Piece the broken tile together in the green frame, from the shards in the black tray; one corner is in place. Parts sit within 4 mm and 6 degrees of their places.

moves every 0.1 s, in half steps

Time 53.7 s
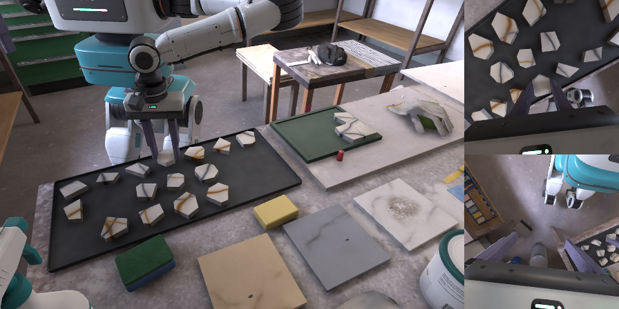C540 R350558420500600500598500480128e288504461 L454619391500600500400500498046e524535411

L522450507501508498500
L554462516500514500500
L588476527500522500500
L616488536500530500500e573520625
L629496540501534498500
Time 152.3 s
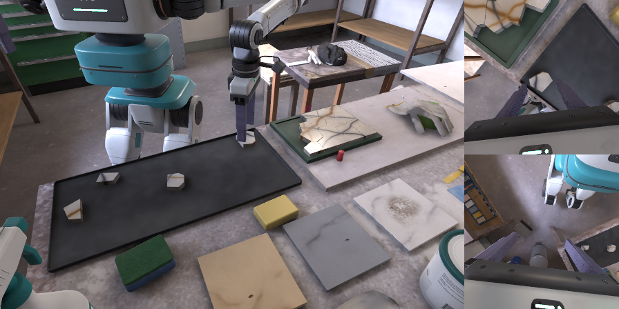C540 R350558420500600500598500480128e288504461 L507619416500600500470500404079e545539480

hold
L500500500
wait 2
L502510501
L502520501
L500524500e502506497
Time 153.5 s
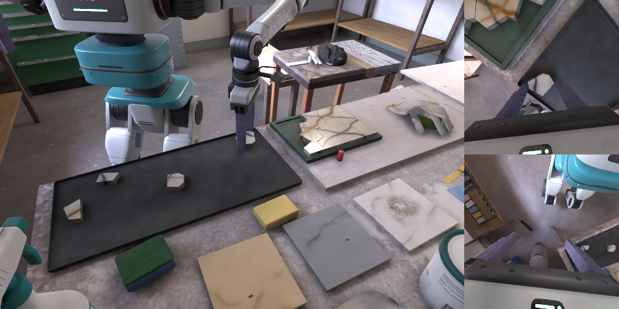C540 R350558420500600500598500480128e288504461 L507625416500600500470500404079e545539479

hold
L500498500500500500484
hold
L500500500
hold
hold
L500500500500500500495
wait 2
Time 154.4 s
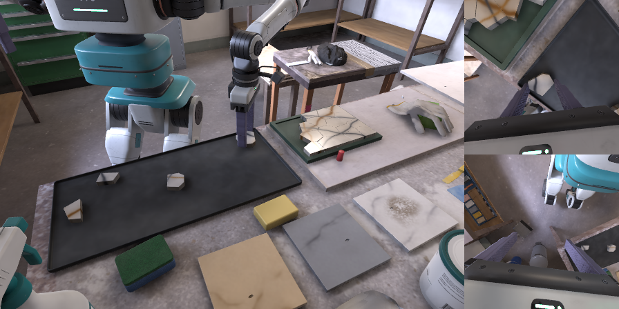C540 R350558420500600500598500480128e288504461 L507625416500600500470500404067e545539479

L500478500
L502454501
L511444502
L525448502
L558464507e489504543
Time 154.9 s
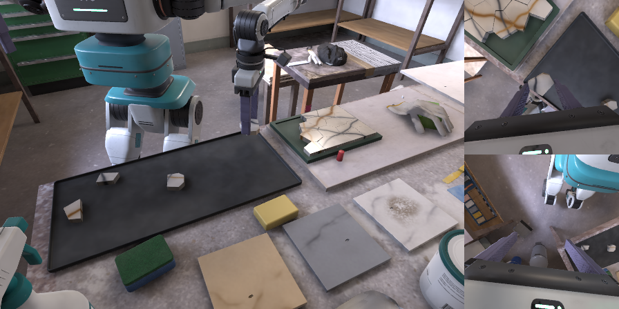C540 R349558420500600500598500480128e288504461 L511613417500600499470499405067e544539483

L589482511502502501500e485506552
L604496513e484502549
L605506515501502498500e487502537
L588512512499502497500
L564516509
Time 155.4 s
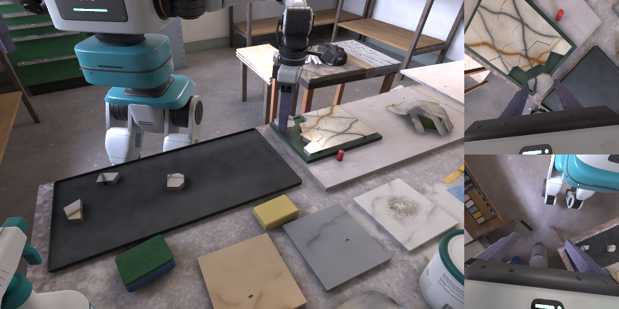C540 R350558420500600500598500480128e288504461 L536614420499600500469500405067e540540495

L540514505
L521508502
hold
hold
hold
L500502500
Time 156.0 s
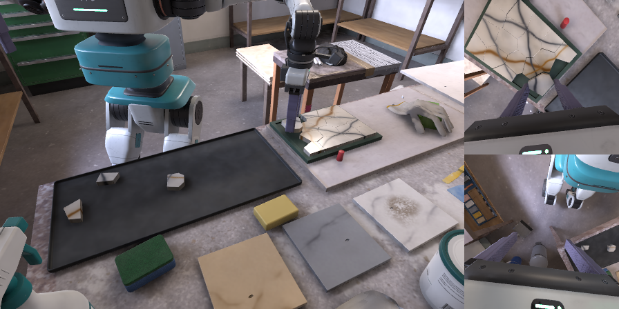C540 R350558420500600500598500480128e288504461 L540615420500600500469500405067e540539495

hold
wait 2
L498500499
L498504499
L498508499
L500510500
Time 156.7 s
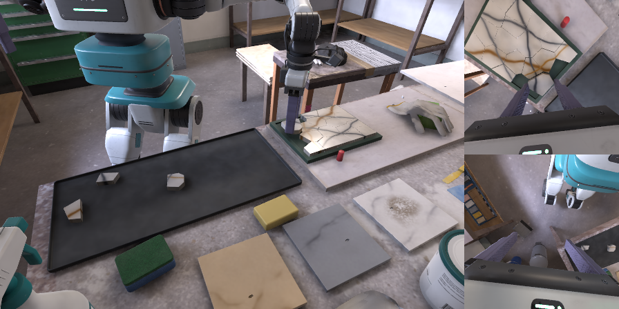C540 R350558420500600500598500480128e288504461 L540616420500600500469500405067e540539495

L502508501
L503508499
L504508498
L501508498
L500508500
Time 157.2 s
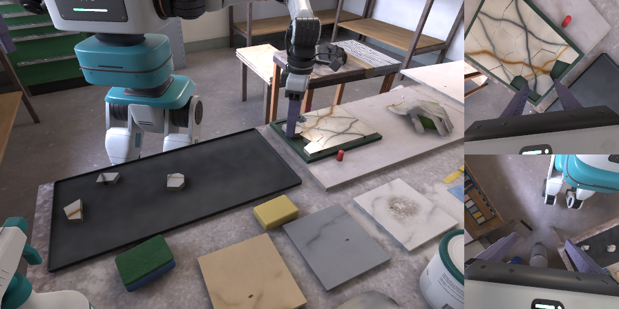C540 R350558420500600500598500480128e288504461 L541619420500600500469500405067e540539494

L500508500
L501506498500500500510
L500502500500500500506
hold
hold
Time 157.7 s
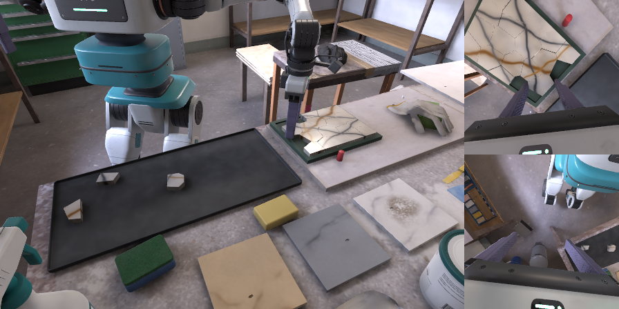C540 R350558420500600500598500480128e288504461 L541620420500600500469500405075e540539494

hold
hold
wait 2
L500484500
L498468499500502500497e499506502
L492462494500504500500
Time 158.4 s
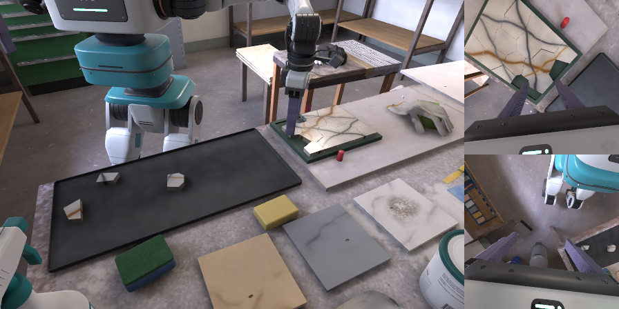C540 R350558420500600500598500480128e288504461 L541617420500600500468500405073e540540495

L480464487500508500500
L452474471500518500491
L424482452500530500485
L401492439502540501500
L389498432502546501500e526506392
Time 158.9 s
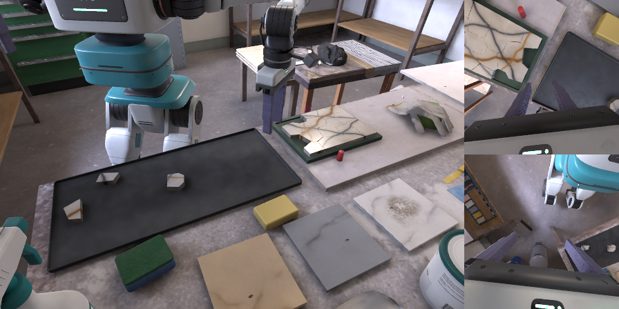C540 R350558420500600500598500480128e288504461 L522611408500600500444500417055e544539483

L384500428500548500500e517510377
L383500427499548502500
L383502427499548502500
L383502427499548502497
L384506428499548502500
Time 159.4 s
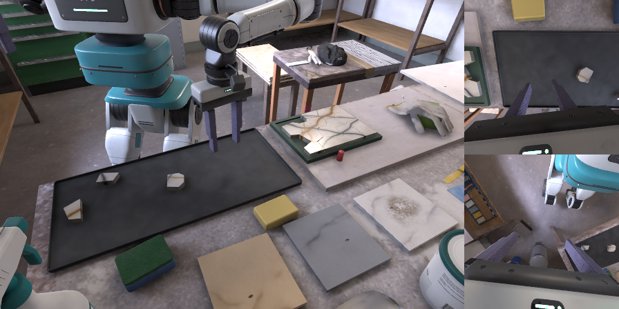C540 R350558420500600500598500480128e288504461 L493611391500600500416500446055e544541446

L385512431499546502500
L394520435499542502497e443506383
L406526443499538502500e441506404
L429526455497530501500e448504427
L451524470497520501500
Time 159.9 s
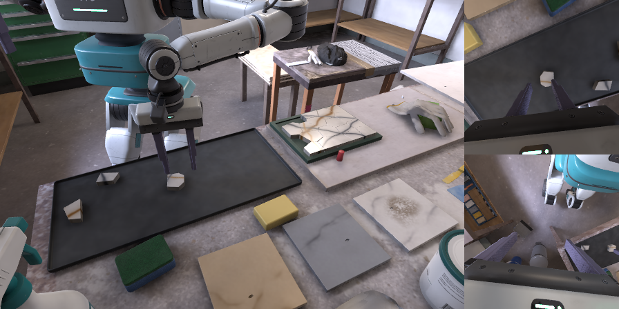C540 R349559420500600500598500480128e288504461 L465617374501600500401501483052e528542416

L472514481499512502500
L487508491
hold
L501502498
hold
hold
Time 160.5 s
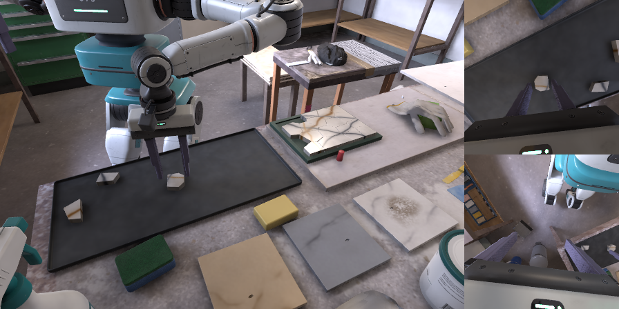C540 R350558420500600500598500480128e288504461 L462619372500600500401500487052e525543412

hold
L500510500
L500518500
L500522500
L501522498
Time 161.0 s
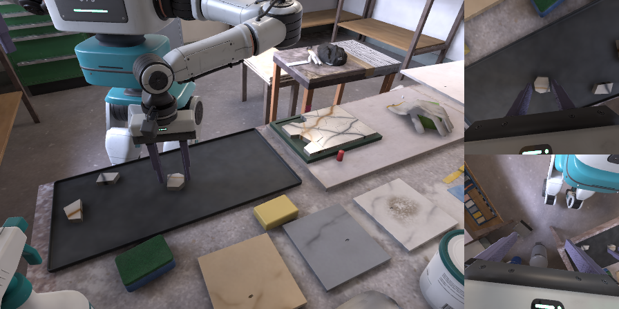C540 R350558420500600500598500480128e288504461 L462622372500600500401500487052e525544412

L500518500
L500510500
L500504500
hold
L500500500498500499484
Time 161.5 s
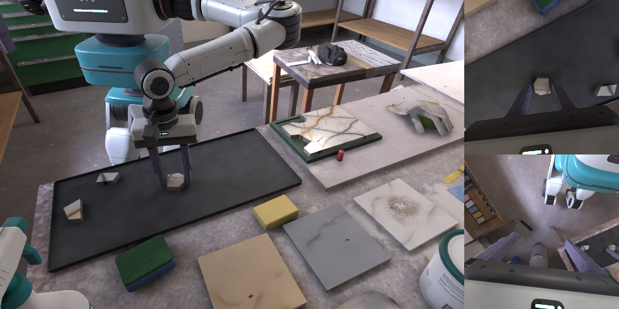C540 R350558420500600500598500480128e288504461 L462624372500600500401500487052e525545412

hold
L500500500500500500500
hold
L500500500
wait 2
L500480500
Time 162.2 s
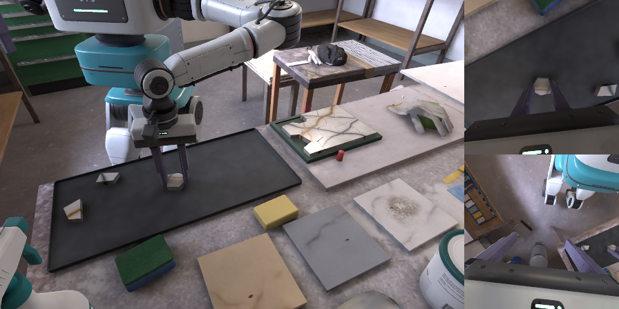C540 R350558420500600500598500480128e288504461 L462624372500600500401500487041e525545412

L502458501
L507448504500504500500
L517450514500510500500
L543462533500520500500
L570474551500530500500
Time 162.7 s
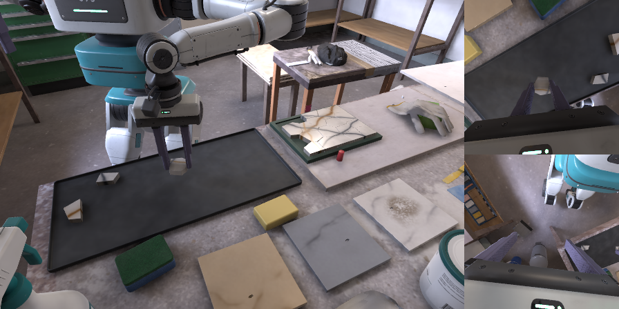C540 R349558420500600500598500480128e288504461 L467613376500600499400500495041e530542417

L591488565503540499500
L603496576503546499500
L606500579501546498500
L606500579501546498500
L608500579501548498500
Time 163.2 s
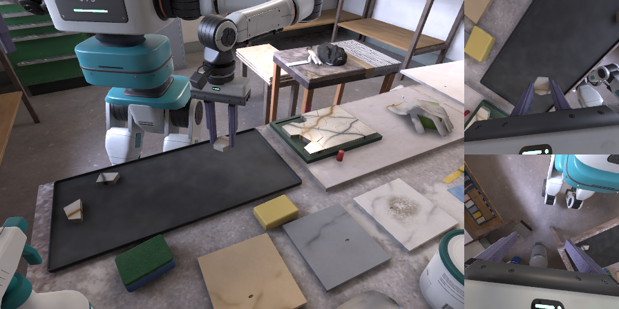C540 R350558420500600500598500480128e288504461 L494611395500600499406500535041e545541451

L608500579501548498500
Re498500499 L608500579503548499500e492498643
L608502579503550499500e479502633
L606504579501550498500e469498623
L604506578501548498500e463494603
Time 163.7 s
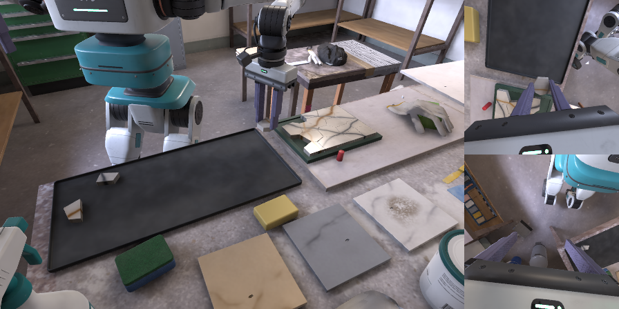C540 R350558420500600500598500480128e288504461 L524612417499600499432500573041e542540490

L595508570501542498500e465496582
L585512561501538498500e469498561
L566512546501530498500
L546510535501522498500
L527506520501514498500
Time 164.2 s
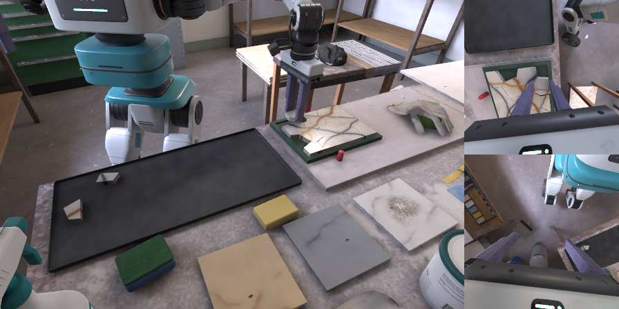C540 R350558420500600500598500480128e288504461 L543614431499600500456500590041e534539506

L513504509
L504502501500502500500
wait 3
L500500500
hold
hold
L499502502
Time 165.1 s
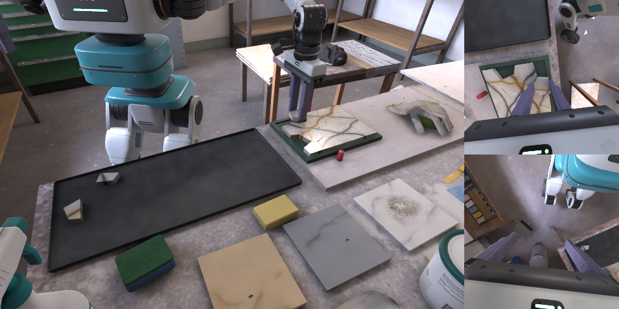C540 R350558420500600500598500480128e288504461 L546615433500600500461500592041e534539507

L497506501
L497510501
L500510500
L501508498
L504508498
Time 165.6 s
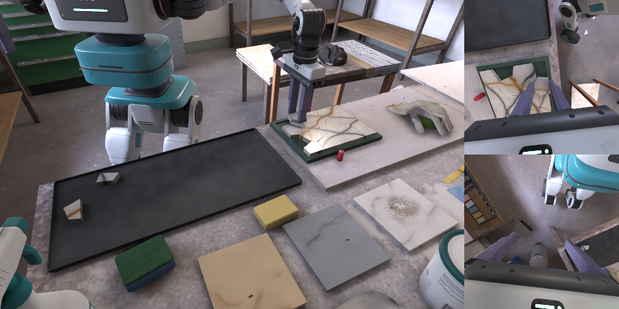C540 R350558420500600500598500480128e288504461 L546618433500600500460500592041e534539506

L505508496
L505508496
L502506497500500500510
L501502498500500500506
L500500500
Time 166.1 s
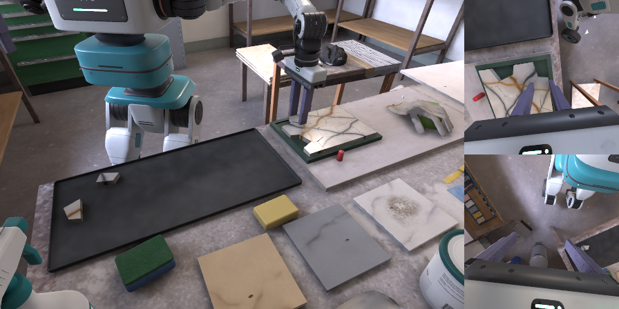C540 R349558420500600500598500480128e288504461 L547619432500600500460500592041e535539505

hold
hold
hold
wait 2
L500486500e499506502
L498474499
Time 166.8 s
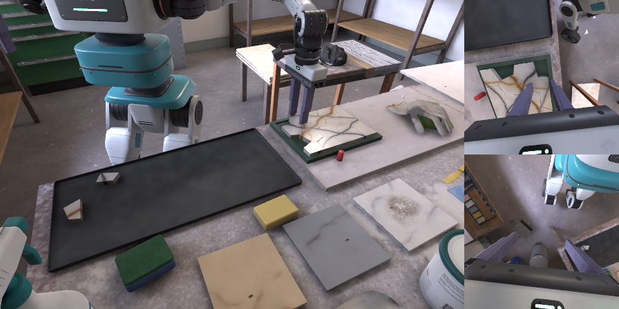C540 R350558420500600500598500480128e288504461 L547617432500600500460500592047e535539506

L492468494
L479470488500502500512
L451476470500504500500
L421484453500506500523e523502458
L398492437500506500500e534506431
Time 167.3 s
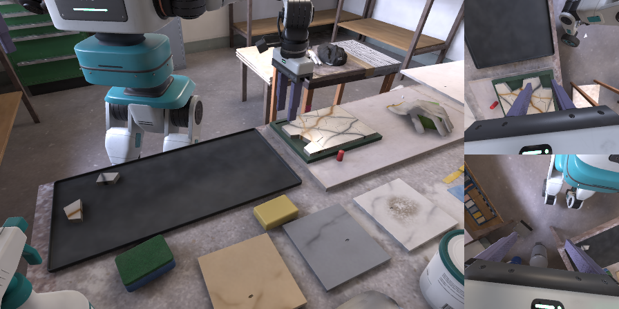C540 R349558420500600500598500480128e288504461 L533611424500600500463500593063e537538501

L384498428500508500519e540504404
L378500427500508500500e540506385
L377502426499508502500
L377500426499508502500
L377500426501508503500
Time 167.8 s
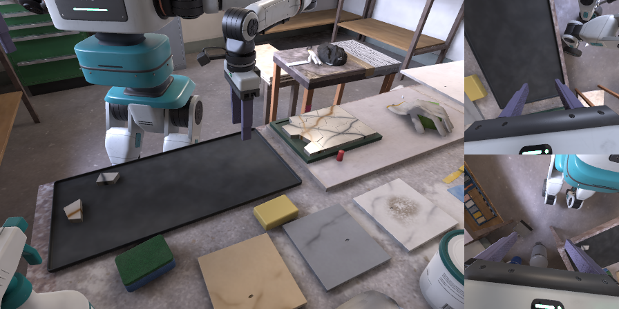C540 R350558420500600500598500480128e288504461 L503611406501600500470500595071e546539468

L377500426499506502500
L377500426499506502500
L377500426499508502500
L377500426499508502500
L378500424499508502500e418502369
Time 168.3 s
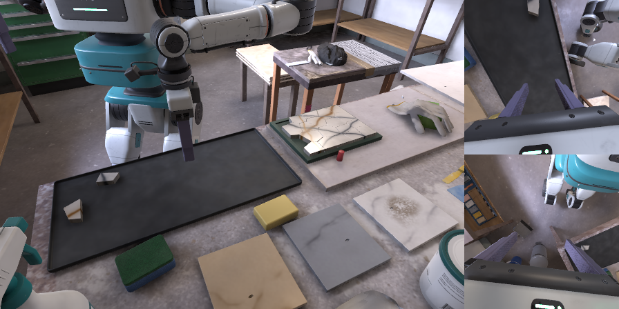C540 R350558420500600500598500480128e288504461 L469610386501600500477500597071e534542424

L378502424499508502500e405498382
L378502424499508502500
L378502424499508502500
L378506424499508502500
L382512424497508501500
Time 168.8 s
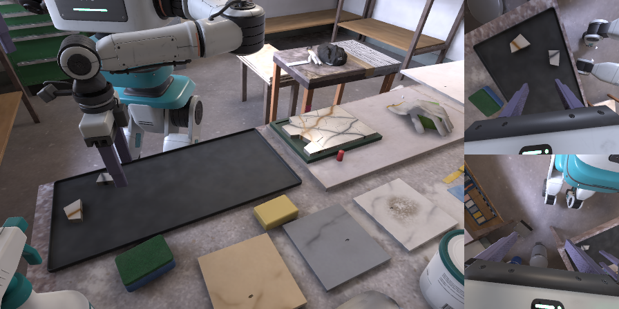C540 R350558420500600500598500480128e288504461 L432612365501600502485499599071e504542396

L392520431496506502500
L407526438496506502500
L428528450
L449524464497504501500
L472516477
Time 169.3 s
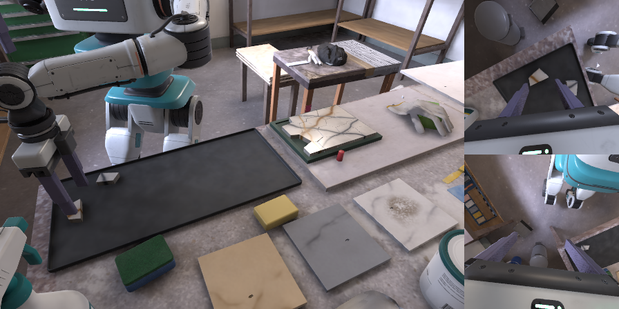C540 R349558420500600500598500480128e288504461 L412617353501600501489499599071e478546388

L490510486
L497504493499500502500
hold
L501500498
L503502499
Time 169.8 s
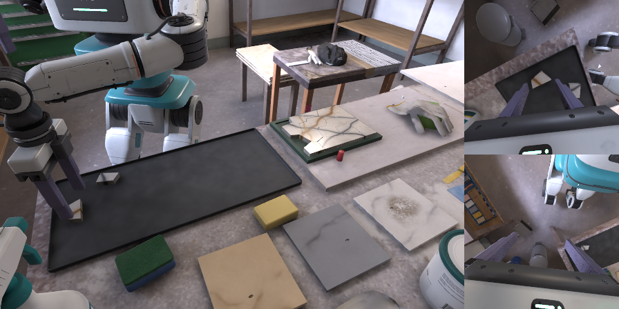C540 R350558420500600500598500480128e288504461 L410619351500600500490500599071e476546388

hold
hold
hold
L500508500
L500518500
L500522500
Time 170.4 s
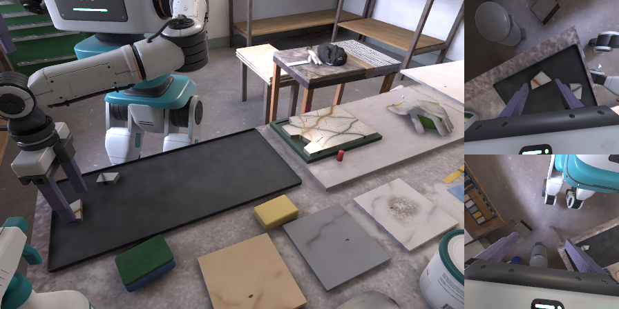C540 R350558420500600500598500480128e288504461 L410621351500600500490500599071e476547388

L501522498
L500516500
L500510500
hold
hold
L499500502500500500484
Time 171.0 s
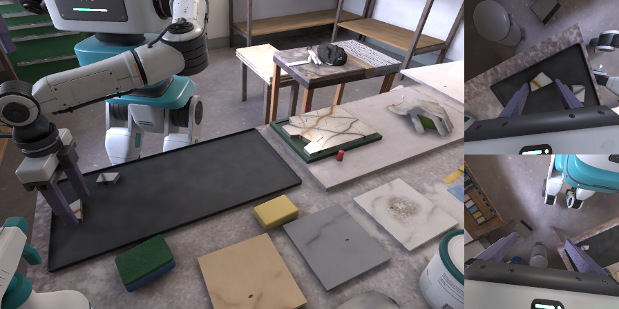C540 R350558420500600500598500480128e288504461 L411624351500600500490500599071e476549388

hold
L500500500
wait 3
L500500500500500500495
hold
hold
L500478500
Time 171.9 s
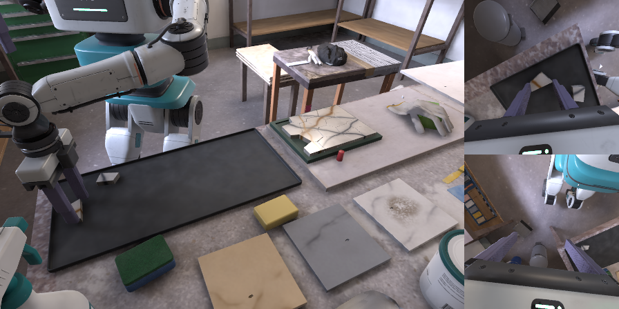C540 R350558420500600500598500480128e288504461 L410624351500600500490500599058e475549388

L502458501
L509448504500494500500
L523450508500484500500
L553460521500464500500
L585474535502442501500
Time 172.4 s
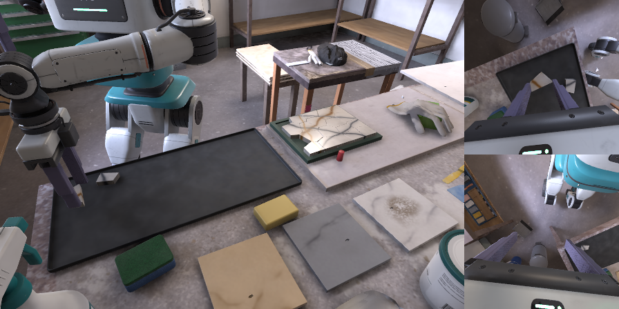C540 R349558420500600500598500480128e288504461 L416612354500600499476501597058e483544389

L612488545502424501500e612490533
L624496551503414499500e622490547
Re502500504 L631502555503410499500
L633502557503410499500
L632498554501408498500
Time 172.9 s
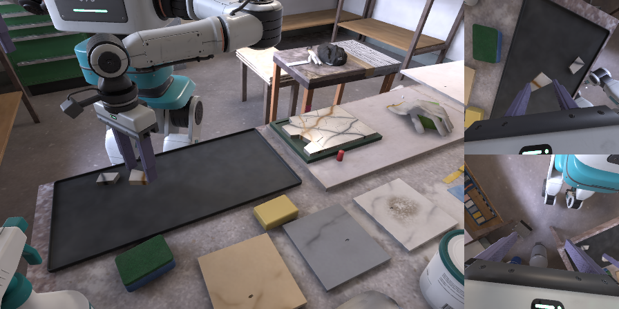C540 R350558420500600500598500480128e288504461 L450611367499600499414500551058e516541404

L634502555501408498500
L634500555503410499500
L634500555503410499500
L632502554503408499500
L632502554501408498500
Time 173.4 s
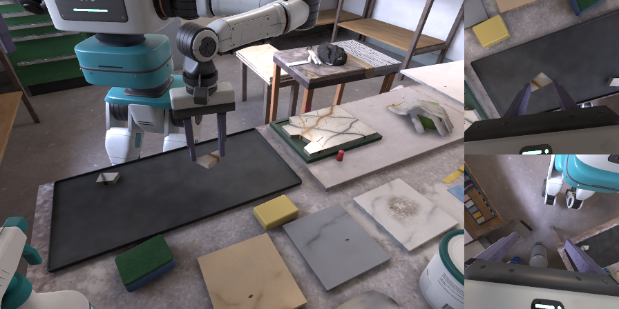C540 R350558420500600500598500480128e288504461 L482611380499600499403499476058e540541435

L632500554501410498500
L632500554501410498500
L629504554501410498500
L628506553501414498500e505496601
L619508548501420498500e498504583
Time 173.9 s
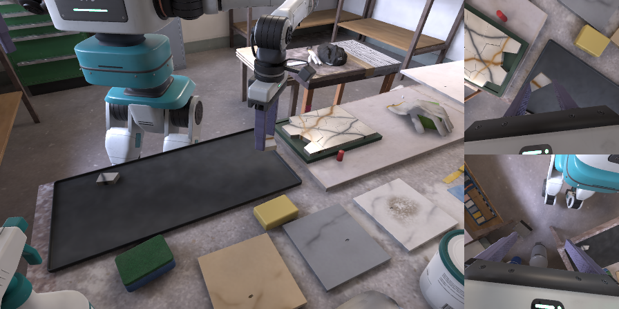C540 R350558420500600500598500480128e288504461 L522612396500600500463500407058e546539467

L604512542501430498500
L579514533501446498500
L555510522501462498500
L533506512501478498500
L516504505498490499500
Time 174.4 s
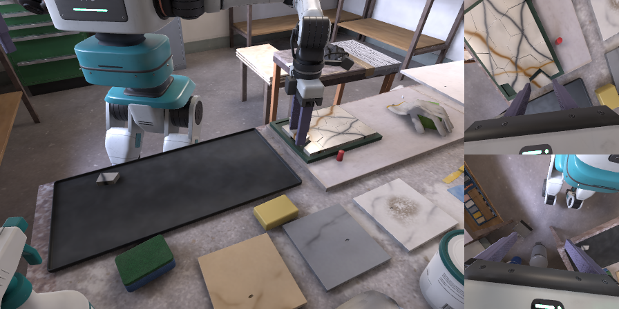C540 R350558420500600500598500480128e288504461 L541615404500600500508500400058e545539478

L504502501
L500500500500500500500
L500500500
hold
hold
hold
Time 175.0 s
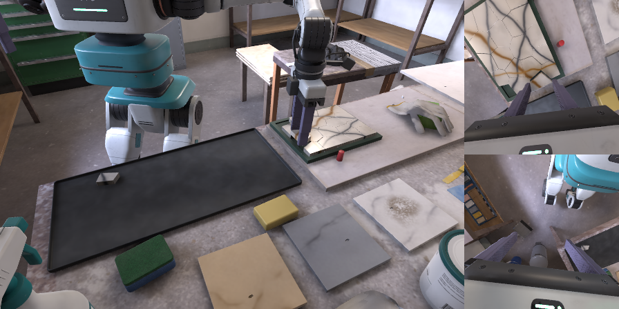C540 R350558420500600500598500480128e288504461 L542615404500600500510500400058e545538479

L500504500
L500510500
L502512501500498500500
L502510501
L503508502
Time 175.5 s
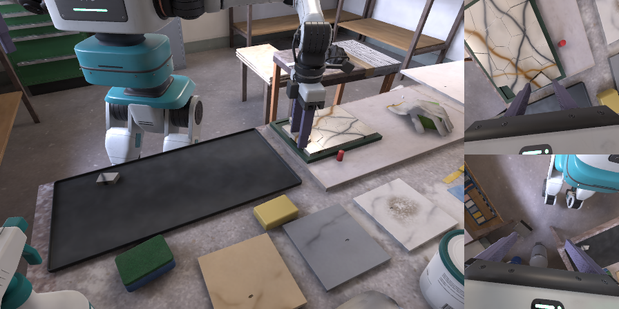C540 R350558420500600500598500480128e288504461 L542617404500600500511500401058e545538479

L505508503
L503508502
L500506500
hold
L500502500500500500510
L500500500500500500506
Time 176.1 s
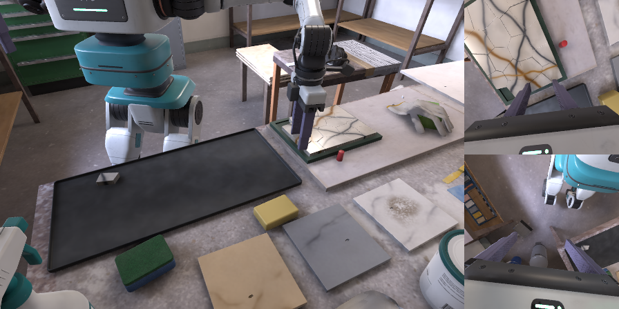C540 R350558420500600500598500480128e288504461 L543619405500600500511500401058e545538479

hold
hold
hold
hold
hold
hold
